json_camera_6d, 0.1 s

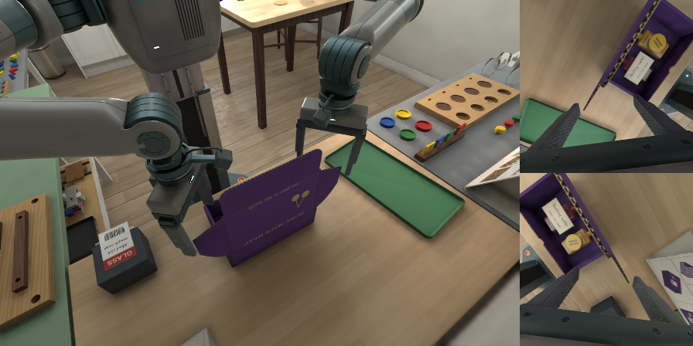R -128 107 538, 6 66 75, -17 75 -64, 110. L 158 -24 634, 5 66 75, -94 -23 27, 110. Base. Camera 674, -5 -66 -75
{"right": {"position": [-0.128, 0.107, 0.538], "rotation": [0.983, 0.094, -0.155, -0.173, 0.747, -0.642], "gripper": 0.110}, "left": {"position": [0.158, -0.024, 0.634], "rotation": [-0.349, 0.713, -0.608, -0.936, -0.230, 0.267], "gripper": 0.110}, "base": [0.000, 0.000, 0.000]}

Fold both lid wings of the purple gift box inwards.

{"right": {"position": [-0.128, 0.108, 0.538], "rotation": [0.983, 0.098, -0.158, -0.178, 0.747, -0.641], "gripper": 0.074}, "left": {"position": [0.158, -0.024, 0.634], "rotation": [-0.349, 0.714, -0.607, -0.936, -0.231, 0.266], "gripper": 0.072}, "base": [0.000, 0.000, 0.000]}
